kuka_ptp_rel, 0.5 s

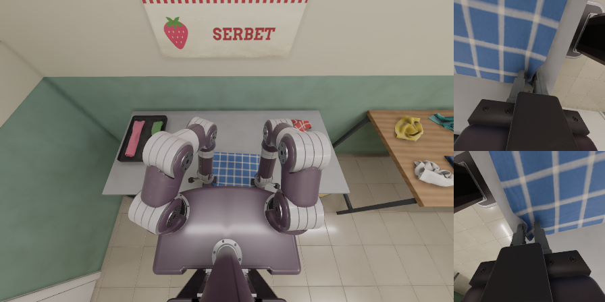R joints -4 46 70 85 1 -24 -80, 243 -179 813, 4 0 -100, 99 -12 4, 22. L joints -24 50 61 87 3 -20 -71, 262 104 813, 4 0 -100, -100 4 -4, 22. Torso joints 868. Base. Head 0 62. Camera 5 0 1725, 47 0 -88, 0 -100 0

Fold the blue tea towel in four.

R: PTP_REL {A1 0.94, A2 0.26, A3 -0.64, A4 -0.61, A5 -0.86, A6 0.87, A7 -0.33}
R: GRIP(10.5)
L: PTP_REL {A1 0.43, A2 0.22, A3 -0.72, A4 -0.53, A5 0.59, A6 0.90, A7 -0.91}
L: GRIP(11.0)
